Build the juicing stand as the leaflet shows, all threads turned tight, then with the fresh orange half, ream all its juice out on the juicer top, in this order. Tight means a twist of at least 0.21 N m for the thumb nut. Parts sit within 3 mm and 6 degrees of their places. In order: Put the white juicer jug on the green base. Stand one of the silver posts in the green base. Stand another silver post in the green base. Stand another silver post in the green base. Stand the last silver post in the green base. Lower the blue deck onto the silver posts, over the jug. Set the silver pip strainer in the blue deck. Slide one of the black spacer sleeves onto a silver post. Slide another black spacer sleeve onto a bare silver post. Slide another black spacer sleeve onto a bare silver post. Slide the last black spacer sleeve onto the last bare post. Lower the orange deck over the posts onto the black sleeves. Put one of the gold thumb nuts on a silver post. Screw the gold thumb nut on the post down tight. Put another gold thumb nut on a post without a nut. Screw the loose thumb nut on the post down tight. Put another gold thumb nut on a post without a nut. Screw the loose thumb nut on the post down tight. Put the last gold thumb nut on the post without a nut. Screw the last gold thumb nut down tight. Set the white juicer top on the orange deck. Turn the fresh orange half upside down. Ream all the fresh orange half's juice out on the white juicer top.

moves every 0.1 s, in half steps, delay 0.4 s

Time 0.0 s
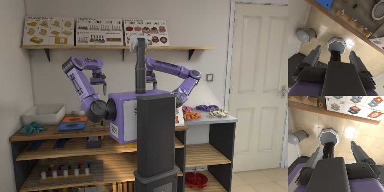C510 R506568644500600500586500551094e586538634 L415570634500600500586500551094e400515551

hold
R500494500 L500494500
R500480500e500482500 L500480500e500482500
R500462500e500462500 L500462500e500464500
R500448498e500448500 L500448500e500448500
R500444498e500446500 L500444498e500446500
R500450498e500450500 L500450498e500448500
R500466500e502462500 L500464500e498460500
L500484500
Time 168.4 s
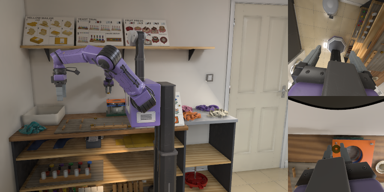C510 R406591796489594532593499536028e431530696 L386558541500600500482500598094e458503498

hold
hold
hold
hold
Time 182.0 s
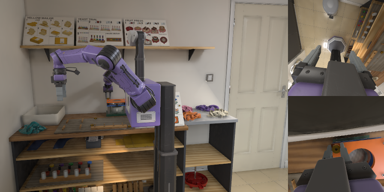C510 R406605797492594533597500523028e429539698 L386558541500600500482500598094e458503498

R503498499502548501500
R503498499502548501500
R503498499502544501500
R503498499500532500500
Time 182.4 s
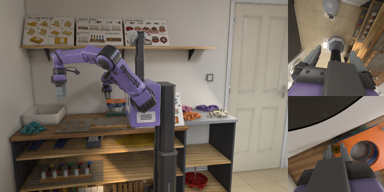C510 R406605797504594534599500490028e428543698 L386558541500600500482500598094e458503498

hold
hold
hold
hold
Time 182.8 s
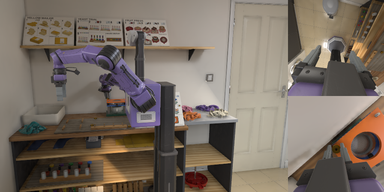C510 R406605797513594532593500462028e430547701 L386558541500600500482500598094e458503498

R500498500
R500498500500496500510
R500498500500484500509
R498498499500468500500
R498500499500458500500e478474476
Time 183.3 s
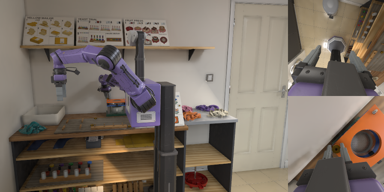C510 R406605797515594531591500459028e432549703 L386558541500600500482500598094e458503498

R498500499500452500500
R498500499500452500500
R498500499500452500500
R498498499500452500500
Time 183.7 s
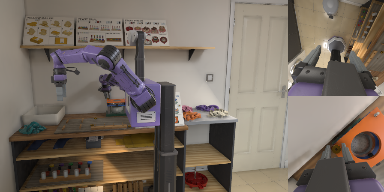C510 R406605797512594532594500466037e430547701 L386558541500600500482500598094e458503498

R500498500500452500500
R498500499500452500500
R498500499500452500500
R498500499500454500500e513488505
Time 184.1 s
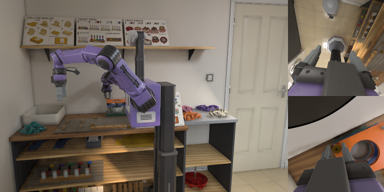C510 R406605797502594534600500495037e428543698 L386558541500600500482500598094e458503498

R498500499500454500500
R500500500500452500500
R499500497500452500500
R499500497500452500500
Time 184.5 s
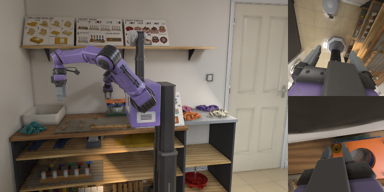C510 R406605797492594533597500525037e430539698 L386558541500600500482500598094e458503498

R499500497500452500500
R500500500500452500500
R498498499500456500500
R500500500500470500500
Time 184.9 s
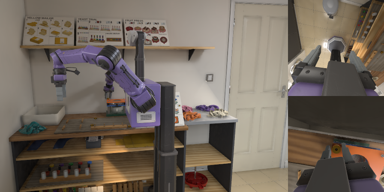C510 R405605797482594529586500552037e433537700 L386558541500600500482500598094e458503498

R501500498500488500484
R500498500500512500500
R500498500500532500500
R500498500500544500500e472498480
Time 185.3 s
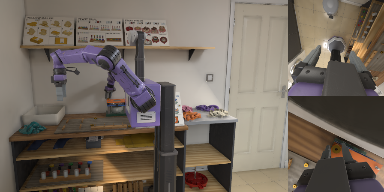C510 R405605797475594523567500574037e438537704 L386558541500600500482500598094e458503498

R502498501500548500500
R502498501500548500500
R502498501500548500500
R502498501500548500500
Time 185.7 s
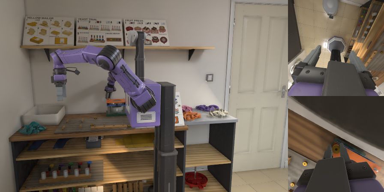C510 R405605797474594523566500575026e438537704 L386558541500600500482500598094e458503498

R503498499500548500500
R503498499500546500500
R503498499502546501500
R503498499500548500500
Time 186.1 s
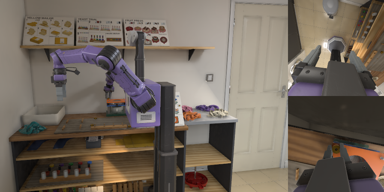C510 R405605797482594529585500553026e433537700 L386558541500600500482500598094e458503498

R503498499500548500500
R502498501500548500500
R503498499502546501500
R503498499502548501500
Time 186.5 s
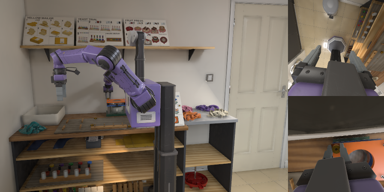C510 R406605797492594533597500523026e430539698 L386558541500600500482500598094e458503498

R501498498502548501500
R503498499500548500500
R503498499500544500500
R503498499499532502500
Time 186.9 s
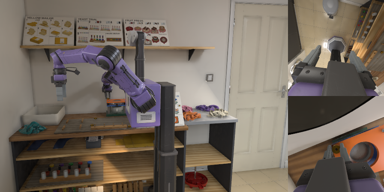C510 R406605797503594534600500494026e429543698 L386558541500600500482500598094e458503498

hold
hold
hold
hold
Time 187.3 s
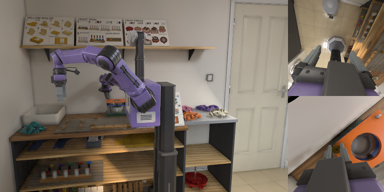C510 R406605797511594533595499468026e431548701 L386558541500600500482500598094e458503498

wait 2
R498498499500484500511
R498498499500466500500e477480477
R498498499500456500500
R498498499502452501500
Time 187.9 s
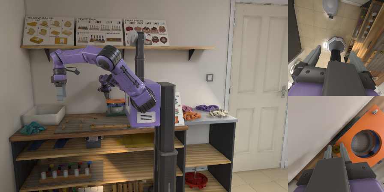C510 R407605797514594531591500459026e432549703 L386558541500600500482500598094e458503498

R497498501502452501500
R500500500500452500500
R500500500500452500500
R498500499500452500500
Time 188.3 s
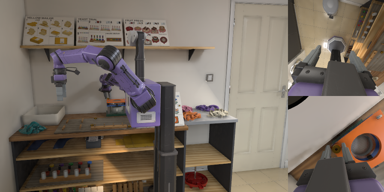C510 R406605797509594533596500473037e429547700 L386558541500600500482500598094e458503498

R498500499500452500500
R498500499500454500500
R498500499500454500500
R498500499500452500500
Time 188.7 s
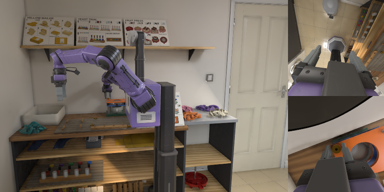C510 R406605797500594534600500499037e428542698 L386558541500600500482500598094e458503498

R498500499500452500500
R501500498500452500500e518496514
R499498497500452500500
R499500497500454500500
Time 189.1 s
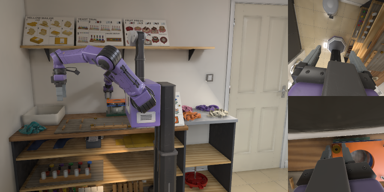C510 R405605797489594533595500531037e431538699 L386558541500600500482500598094e458503498

R498500499500454500500
R498500499500456500500
R500500500500468500500
R501498498500486500483
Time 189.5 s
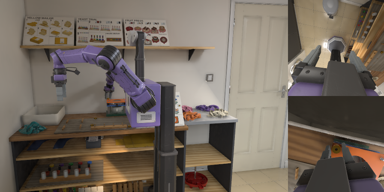C510 R405605797480594528581500558037e434537701 L386558541500600500482500598094e458503498

R500498500500512500500
R500498500500532500500
R500498500500544500500
R502498501500548500500
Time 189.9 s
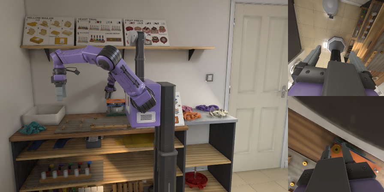C510 R405605797473594522564500577037e439538704 L386558541500600500482500598094e458503498

R502498501500548500500
R502498501500548500504
R503498499500548500500
R503498499500548500500
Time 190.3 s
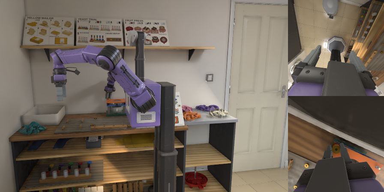C510 R405605797477594525573500568028e436537703 L386558541500600500482500598094e458503498

R503498499500548500500
R503498499500548500500
R503498499500546500500
R503498499500546500500
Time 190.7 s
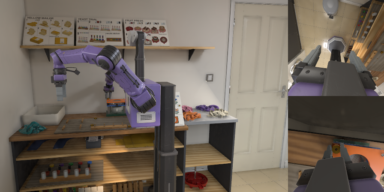C510 R405605797484594530588500547028e432537700 L386558541500600500482500598094e458503498

R503498499500548500500e489528500
R503498499500548500500
R501498498500548500500
R501498498502548501500
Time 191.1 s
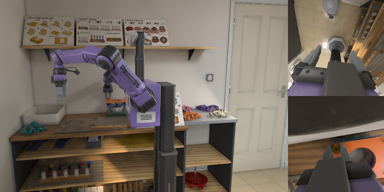C510 R406605797495594534599500515028e429540698 L386558541500600500482500598094e458503498

R503498499502548501500
R503498499502544501500
R503498499500530500500
R500498500500516500500
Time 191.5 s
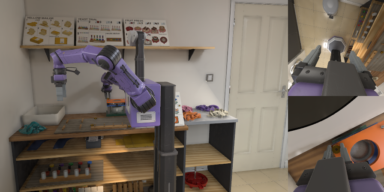C510 R406606797505594534599500486028e428544699 L386558541500600500482500598094e458503498

hold
hold
hold
R498498499500484500510
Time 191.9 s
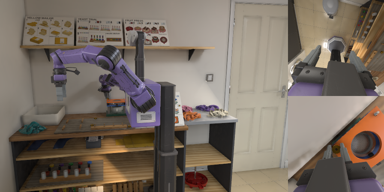C510 R406606797514594532592500461028e431549702 L386558541500600500482500598094e458503498

R498498499500466500509
R498498499500454500500
R498498499500452500500
R500498500500452500500
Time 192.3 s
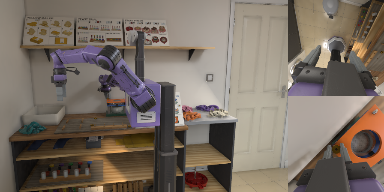C510 R406606797515594531591500459028e432550703 L386558541500600500482500598094e458503498

R500500500500454500500
R500500500500452500500e497480492
R498500499500452500500
R498500499500452500500
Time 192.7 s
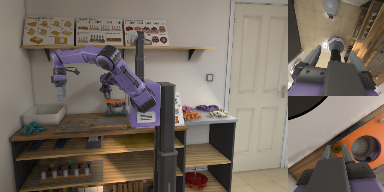C510 R406605797507594534598500481037e429545699 L386558541500600500482500598094e458503498

R498500499500454500500
R498500499500454500500
R498500499500452500500
R498500499500452500500
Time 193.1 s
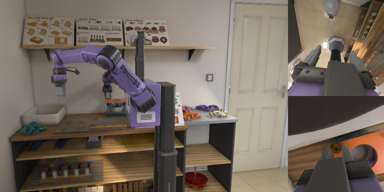C510 R406605797497594534599500510037e428541698 L386558541500600500482500598094e458503498

R499500497500452500500
R499500497500452500500
R499500497499452502500
R500498500499452502500
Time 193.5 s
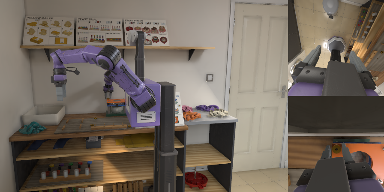C510 R405605797487594532592500538037e431538699 L386558541500600500482500598094e458503498

R500498500500456500500
R500500500500470500500
R501500498500488500484
R498500499500512500500
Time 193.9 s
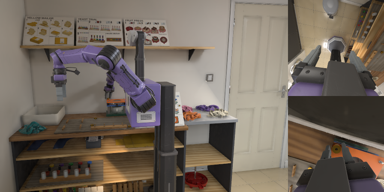C510 R405605797478594526577500564037e435537702 L386558541500600500482500598094e458503498

R500500500500532500500
R502500501500544500500e470500479
R502500501500548500500
R502500501500548500500
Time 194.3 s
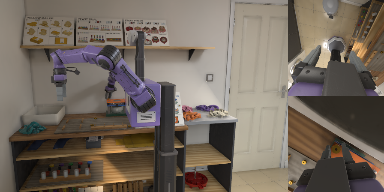C510 R405605797473594521562500578029e439537705 L386558541500600500482500598094e458503498

R502500501500548500504
R502500501500548500500
R502500501500548500500
R503500499500548500500
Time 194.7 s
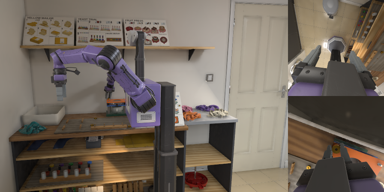C510 R405605797479594527578500562028e435537702 L386558541500600500482500598094e458503498

R503498499500546500500
R503498499500546500500
R502500501500548500500
R502498501500548500500
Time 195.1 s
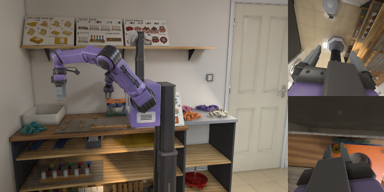C510 R406605797487594532593500537028e431538699 L386558541500600500482500598094e458503498

R503498499500548500500
R501498498500548500500
R501498498502548501500
R503498499502548501500
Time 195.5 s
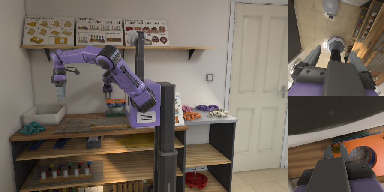C510 R406606797497594534600500508028e429541698 L386558541500600500482500598094e458503498

R503498499502544501500
R503498499500530500500
hold
hold
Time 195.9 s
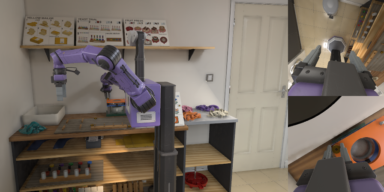C510 R406606797506594533598500482028e429545699 L386558541500600500482500598094e458503498

R500498500500502500500
hold
hold
hold
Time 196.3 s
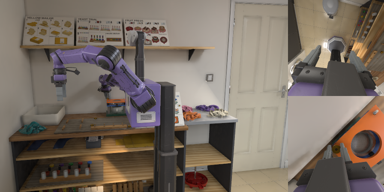C510 R407606797514594531592500460028e431549702 L386558541500600500482500598094e458503498

R498498499500484500510
R498498499500466500509
R498500499500454500500e475470472
R500500500502452501500
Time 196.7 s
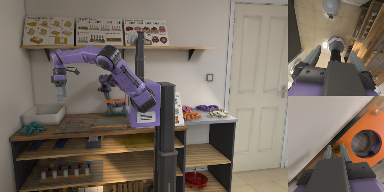C510 R407606797514594531591500459028e432550703 L386558541500600500482500598094e458503498

R498500499502452501500
R498498499500454500500
R498498499500454500500
R500500500500452500500
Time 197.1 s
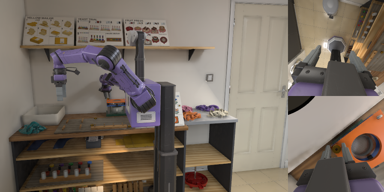C510 R406605797510594532595500470037e430546700 L386558541500600500482500598094e458503498

R498500499500452500500
R498500499500452500500
R498500499500452500500
R498500499500452500500e514492508
